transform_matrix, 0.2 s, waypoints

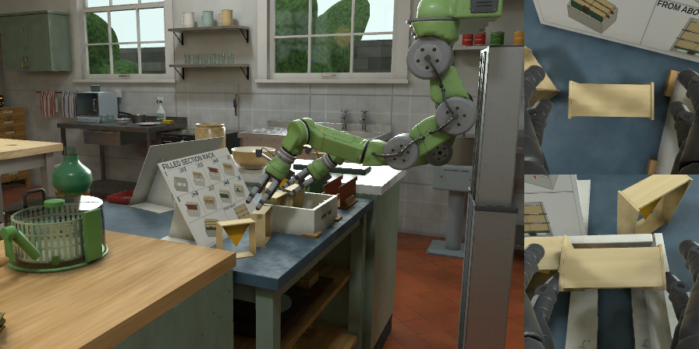R 531 -133 129, 77 -11 -63, -15 -99 0, 126, tips 18 -71 146, 18 71 147, -18 60 149, -18 -59 149. L 575 162 147, 53 4 -85, 7 -100 0, 126, tips 18 71 147, 18 -71 146, -18 -71 147, -18 71 147. Base. Camera 81 1676 520, 30 -94 -18, -95 -31 0
right matrix: 0.621 -0.149 0.769 0.531 -0.097 -0.989 -0.113 -0.133 0.777 -0.005 -0.629 0.129; gripper: 0.126; thumb: 0.018 -0.071 0.146; index: 0.018 0.071 0.147; middle: -0.018 0.060 0.149; ring: -0.018 -0.059 0.149
left matrix: 0.846 0.075 0.527 0.575 0.064 -0.997 0.038 0.162 0.529 0.001 -0.849 0.147; gripper: 0.126; thumb: 0.018 0.071 0.147; index: 0.018 -0.071 0.146; middle: -0.018 -0.071 0.147; ring: -0.018 0.071 0.147
base: 0.000 0.000 0.000

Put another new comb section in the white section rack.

right matrix: 0.620 -0.148 0.771 0.531 -0.099 -0.989 -0.111 -0.133 0.778 -0.008 -0.628 0.126; thumb: 0.018 -0.071 0.147; middle: -0.018 0.039 0.151; ring: -0.018 -0.039 0.151
